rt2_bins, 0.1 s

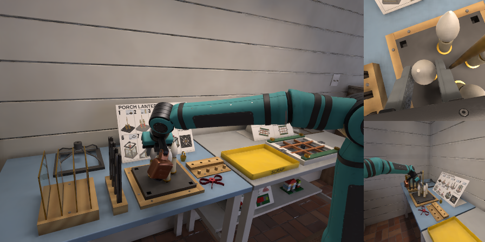R 716 270 154, 51 -20 -84, -37 -93 0, 31. Base. Camera 78 728 555, 69 -65 -31, -67 -74 7

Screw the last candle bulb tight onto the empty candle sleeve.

0 128 128 128 128 127 100 193 128 128 128
